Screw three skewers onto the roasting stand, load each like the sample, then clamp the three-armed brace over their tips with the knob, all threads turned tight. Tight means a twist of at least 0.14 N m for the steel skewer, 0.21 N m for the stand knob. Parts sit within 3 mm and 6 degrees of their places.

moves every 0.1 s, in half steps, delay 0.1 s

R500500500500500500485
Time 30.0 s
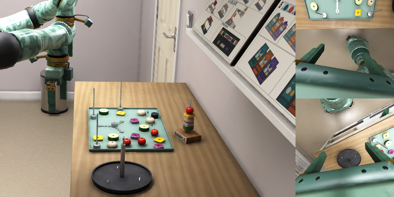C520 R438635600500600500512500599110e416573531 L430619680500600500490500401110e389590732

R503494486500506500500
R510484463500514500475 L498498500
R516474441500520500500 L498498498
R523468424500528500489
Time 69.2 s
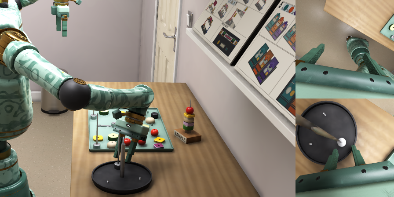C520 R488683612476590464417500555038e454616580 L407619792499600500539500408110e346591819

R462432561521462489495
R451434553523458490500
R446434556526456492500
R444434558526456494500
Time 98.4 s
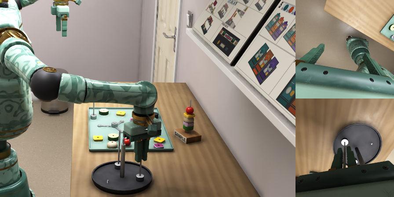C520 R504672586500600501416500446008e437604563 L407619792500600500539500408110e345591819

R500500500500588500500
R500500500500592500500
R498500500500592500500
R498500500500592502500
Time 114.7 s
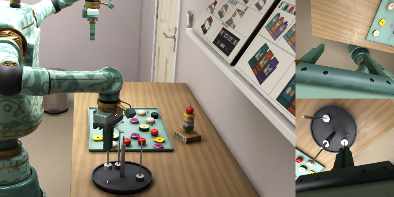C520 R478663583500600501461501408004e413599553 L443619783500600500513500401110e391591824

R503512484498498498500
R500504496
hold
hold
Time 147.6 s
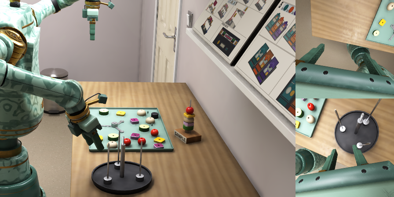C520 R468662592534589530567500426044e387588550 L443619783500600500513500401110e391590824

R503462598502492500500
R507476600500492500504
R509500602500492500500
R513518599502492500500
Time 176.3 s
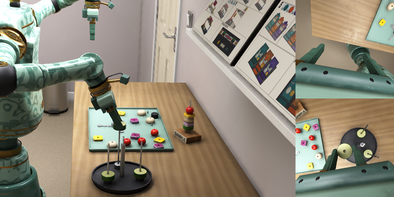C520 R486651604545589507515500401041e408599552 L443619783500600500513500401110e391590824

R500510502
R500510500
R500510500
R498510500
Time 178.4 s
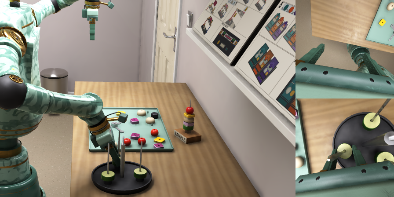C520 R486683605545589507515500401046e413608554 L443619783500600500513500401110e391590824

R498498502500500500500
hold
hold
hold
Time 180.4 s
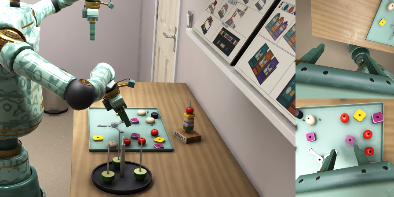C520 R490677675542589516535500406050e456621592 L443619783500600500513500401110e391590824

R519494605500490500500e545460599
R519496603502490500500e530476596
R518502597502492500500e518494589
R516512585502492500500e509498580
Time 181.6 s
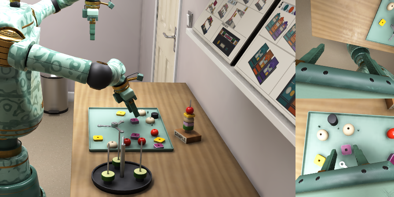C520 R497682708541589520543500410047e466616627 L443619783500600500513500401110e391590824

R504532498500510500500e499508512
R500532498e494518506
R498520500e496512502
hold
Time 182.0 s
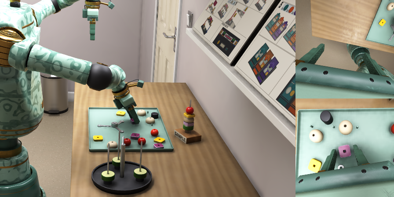C520 R497689708542589517538500407047e466618630 L443619783500600500513500401110e391590824

hold
hold
R500500498500500500478
hold
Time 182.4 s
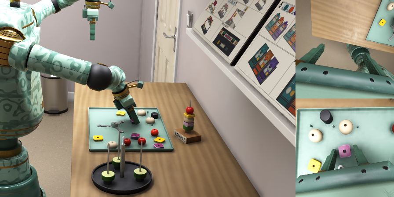C520 R497689708542589517538500408044e466618630 L443619783500600500513500401110e391590824

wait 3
R500498500500500500490
hold
hold
R498500500
R498496498
R497478488
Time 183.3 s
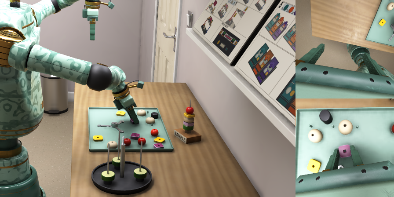C520 R497689708542589517538500407032e466618630 L443619783500600500513500401110e391590824

R496460472
R492456442500502500500
R490458416500504500500
R490462404500504500500
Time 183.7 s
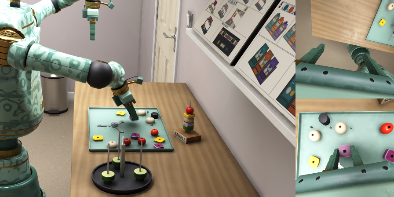C520 R496681698542589517537500407032e467612617 L443619783500600500513500401110e391590824

R489464400
R489464400498504500500
R489464400
R489466400500504500500e460468408
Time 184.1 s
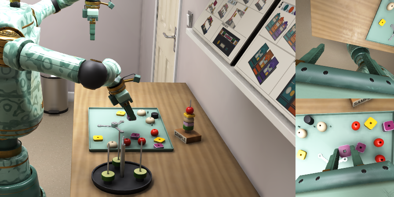C520 R494673677543589516535500406032e461606596 L443619783500600500513500401110e391590824

R489466398500504500500
R489464398498504502500
R489464398498504502500
R489466400500504500500
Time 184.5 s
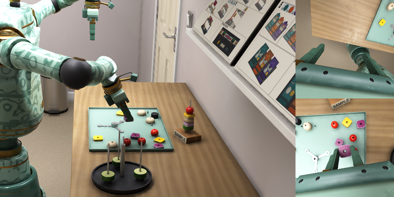C520 R492666658543589515532500405032e452601581 L443619783500600500513500401110e391590824

R487466401500504500500
R487464401498504500500
R489464398498504500500
R489464400500504500500
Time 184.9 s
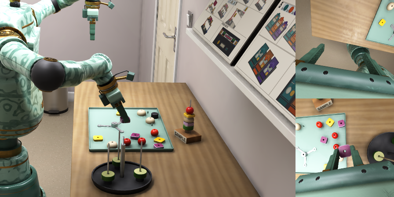C520 R489657633544589514530500404032e430597560 L443619783500600500513500401110e391590824

R489464400500504500500
R490468404
R490478414500504502500
R492494438
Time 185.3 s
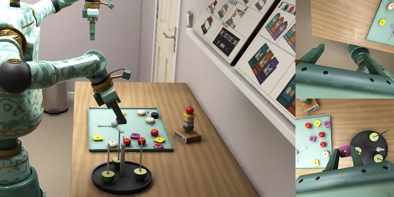C520 R487650612544589513527500404032e411598552 L443619783500600500513500401110e391590824

R495508462
R499508484
R500502496
hold
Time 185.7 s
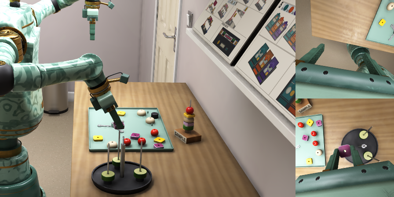C520 R486651605544589513526501403032e407598552 L443619783500600500513500401110e391590824

hold
R500502500
R502506500
R502510500498500500500
R502510498
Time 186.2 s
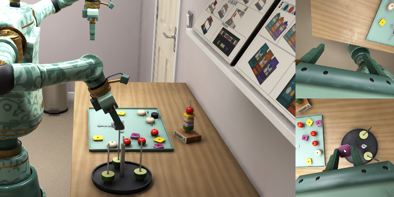C520 R486652605544589512526500403032e407598552 L443619783500600500513500401110e391590824

R500510500
R498510500
R498510500
R500510500
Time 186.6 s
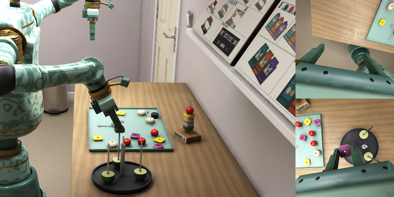C520 R486654605544589512526500403032e408598552 L443619783500600500513500401110e391590824

R500510500
hold
hold
hold
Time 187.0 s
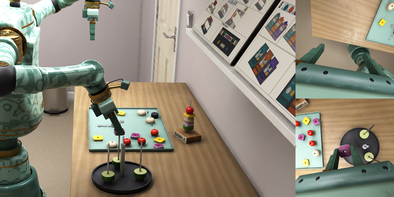C520 R486656605544589512526500403032e408599552 L443619783500600500513500401110e391590824

hold
R500516500
R500538500
R500556500
R500566500
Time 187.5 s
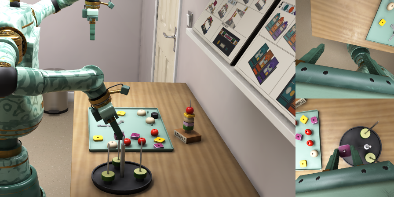C520 R486662605544589512526500403032e409599552 L443619783500600500513500401110e391590824

R500568500
R500566500
R500552498
R500536498
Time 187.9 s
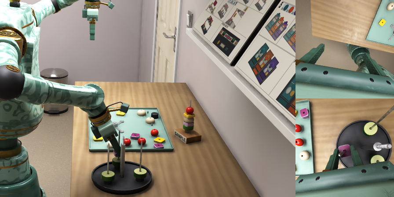C520 R486678605544589512526500404032e413602553 L443619783500600500513500401110e391590824

R500518500
R500504500500502500515
R500504500500502500512
R500502500500500500500
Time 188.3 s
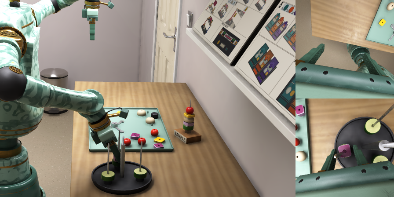C520 R486680605544589512525500403047e414602553 L443619783500600500513500401110e391590824

R498498500
hold
hold
hold
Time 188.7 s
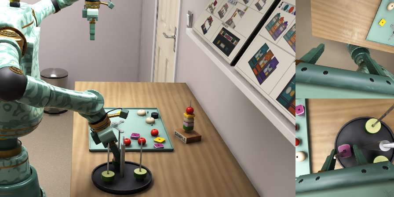C520 R486680605544589512526500403047e414602554 L443619783500600500513500401110e391590824

hold
hold
hold
R476488496500498500500
R456476497500494500500
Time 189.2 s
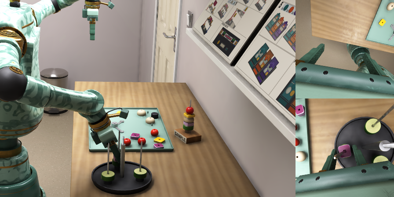C520 R486680605544589512526500403044e414602553 L443619783500600500513500401110e391590824

R464470528500482500500
R484472567500466500500
R510478592500458500500
R529484602500454500500
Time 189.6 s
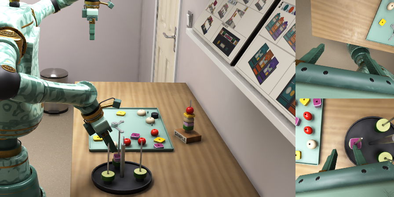C520 R481673617541589521547500412044e414602553 L443619783500600500514500401110e391590824

R533486604500454502500
R533486602500456500503e589498542
R533484602502456500500
R531484600500454500500
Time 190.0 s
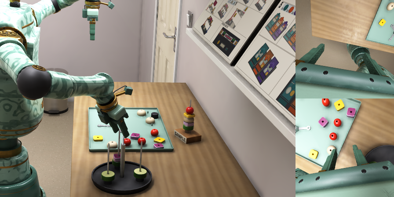C520 R487671637532589532571500430047e429602560 L443619783500600500513500401110e391590824

R531486600500454500500
R531488600502456500500
R528498592502458500500
R526512582500462500500
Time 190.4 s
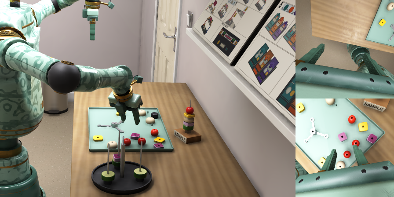C520 R494669659519589541591500459047e447602574 L443619783500600500513500401110e391590824

R518534559500474500500
R510552533502486498500
R505554514502494498500
R500544502
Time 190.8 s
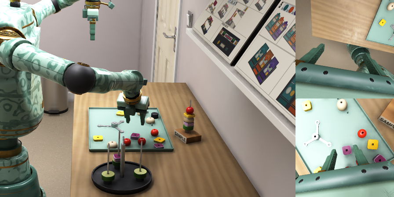C520 R498678671511589544597500476047e456608588 L443619783500600500513500401110e391590824

R500524496
hold
hold
hold
R500516498
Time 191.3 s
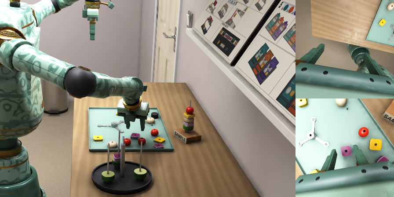C520 R498681671511589544597500476047e456610588 L443619783500600500513500401110e391590824

R500532498
R500534498
R500530496500498500500
R500516498
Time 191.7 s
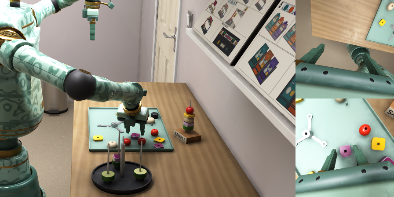C520 R498687670511589544597500476047e456613589 L443619783500600500513500401110e391590824

hold
hold
R498500498500500500478
hold
hold
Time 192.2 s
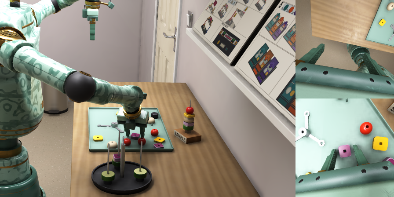C520 R498689670511589544597500477047e456614589 L443619783500600500513500401110e391590824

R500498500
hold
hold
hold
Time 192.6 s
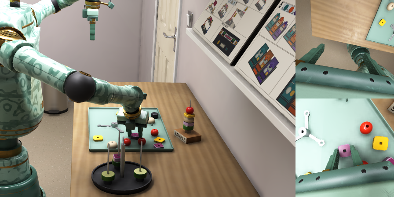C520 R498689670511589544597500477032e456614589 L443619783500600500513500401110e391590824

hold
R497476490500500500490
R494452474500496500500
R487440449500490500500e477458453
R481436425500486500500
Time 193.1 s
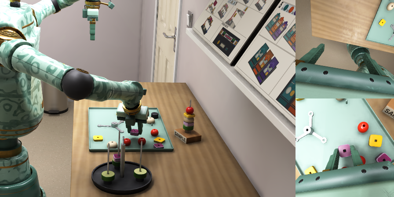C520 R497681664510589544598499480032e453608583 L443619783500600500513500401110e391590824

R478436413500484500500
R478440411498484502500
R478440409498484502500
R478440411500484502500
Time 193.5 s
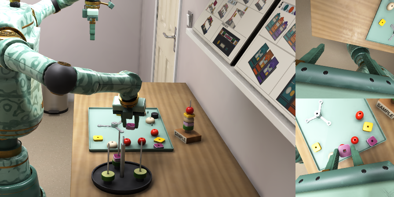C520 R493669647506589545599499489033e445602572 L443619783500600500513500401110e391590824

R478438409500484502500
R478440407500484502500
R478446407500482502500
R478452403498482500500
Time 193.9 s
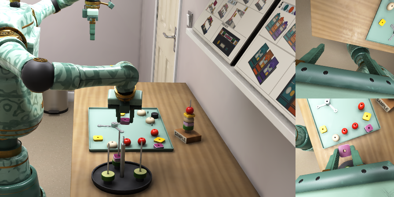C520 R489656627500589546600499501032e432598562 L443619783500600500513500401110e391590824

R475462399498484500500
R475474397500484502500
R475484393500484502500
R477492393498484502500
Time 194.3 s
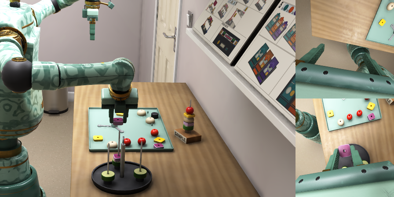C520 R483648605495589545599499514032e420596556 L443619783500600500513500401110e391590824

R477496397498484500500
R478502407498486500500
R484512435498490502500
R491520460500494502500
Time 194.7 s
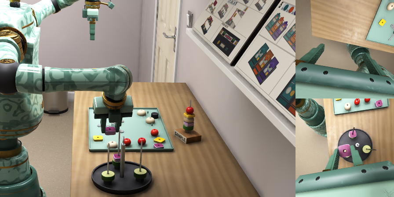C520 R479648584490589544597499524032e413597553 L443619783500600500513500401110e391590824

R497514482
hold
hold
hold
hold
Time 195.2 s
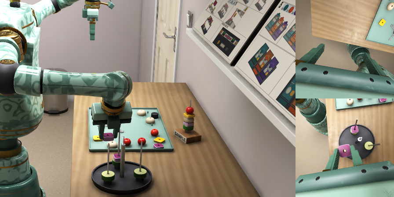C520 R478650580488589544597500526032e413597553 L443619783500600500513500401110e391590824

R500502498
R502506498
R502510498
R502510498
R502510498
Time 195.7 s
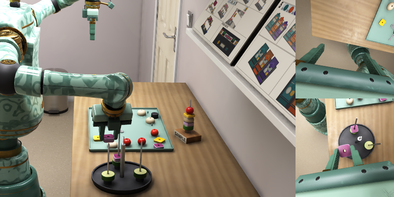C520 R478652580488589544597500526032e413598553 L443619783500600500513500401110e391590824

R502510498
R500510500
R500510500
R500510500
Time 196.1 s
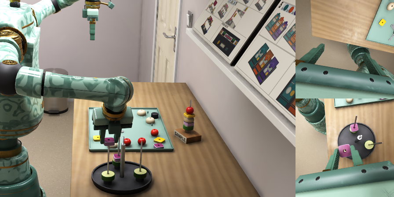C520 R479655580488589544597500526032e414598553 L443619783500600500513500401110e391590824

R500510500
hold
hold
hold
